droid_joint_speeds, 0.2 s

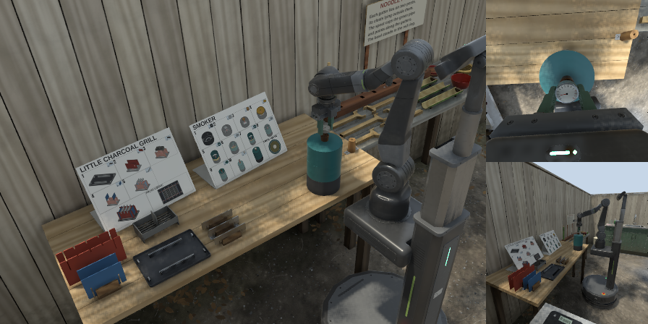R joints -19 6 105 0 70 18, 377 40 290, 1 0 -100, 2 -100 0, 41. Torso joints 471. Base. Camera -793 1118 1331, 69 -41 -60, -55 -83 -8

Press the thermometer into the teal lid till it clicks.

[0.00, 0.10, 0.13, 0.00, -0.23, 0.00, 0.72, -0.001, 0.000, 0.000, 0.00]
